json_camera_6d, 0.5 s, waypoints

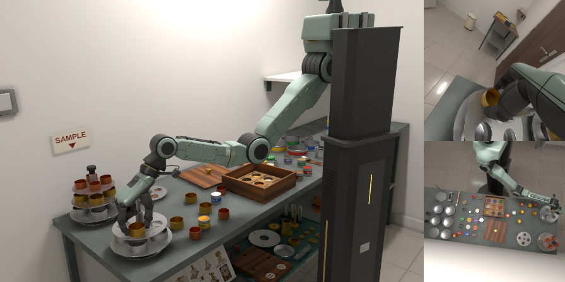R -233 264 1085, 4 96 29, -83 19 -52, 27, tips 20 23 149, 20 86 150, 8 54 76, -14 52 68. Camera 657, -4 -96 -28
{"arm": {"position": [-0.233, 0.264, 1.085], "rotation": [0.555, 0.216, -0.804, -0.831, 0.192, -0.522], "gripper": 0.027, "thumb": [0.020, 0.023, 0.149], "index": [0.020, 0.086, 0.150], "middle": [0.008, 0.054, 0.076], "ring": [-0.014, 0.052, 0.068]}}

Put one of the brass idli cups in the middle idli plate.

{"arm": {"position": [-0.233, 0.263, 1.085], "rotation": [0.555, 0.216, -0.804, -0.831, 0.192, -0.522], "gripper": 0.029, "thumb": [0.019, 0.022, 0.149], "index": [0.020, 0.087, 0.150], "middle": [0.008, 0.053, 0.076], "ring": [-0.014, 0.052, 0.068]}}
